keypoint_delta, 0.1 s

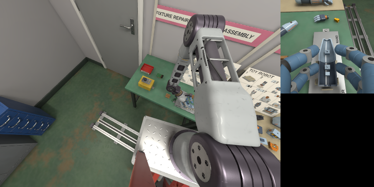R 413 752 265, 70 61 -37, -47 0 -88, 26, tips 18 -21 147, 18 21 147, -18 21 147, -18 -22 147. Base. Camera 1573, 0 90 44, 100 0 0

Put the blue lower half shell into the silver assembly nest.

R500500500502500504498500496t500500500i500500500m500495498r500504499 B500500500
